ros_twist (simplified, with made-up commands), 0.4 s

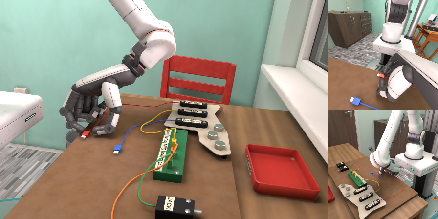R 391 29 779, -2 -46 -89, -100 2 1, 9, tips 24 45 155, 25 89 157, 9 62 105, -14 57 94, -30 56 85. Base. Camera 645 -515 1106, -12 91 -40, 99 15 6

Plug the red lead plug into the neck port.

twist: {linear: {x: -0.004, y: -0.002, z: 0.000}, angular: {x: 0.00, y: 0.00, z: 0.00}}
gripper: {position: 0.002}
thumb: {thumb_x: 0.001, thumb_y: 0.011, thumb_z: 0.000}
index: {index_x: 0.000, index_y: -0.012, index_z: 0.000}
middle: {middle_x: 0.000, middle_y: 0.000, middle_z: 0.000}
ring: {ring_x: 0.000, ring_y: 0.000, ring_z: 0.000}
little: {little_x: 0.000, little_y: 0.000, little_z: 0.000}
cmd_vel: {linear: {x: 0.000, y: 0.000}, angular: {z: 0.000}}
